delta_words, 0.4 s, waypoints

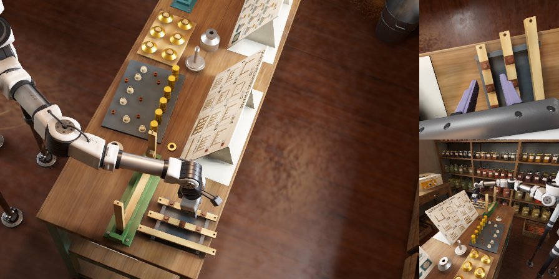R 136 1535 592, 17 98 -6, -29 -1 -96, 42. Base. Camera 2404, 10 87 48, 99 -12 0

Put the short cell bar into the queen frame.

R right 2 down 45 away 4 tipaway 0 B500500500
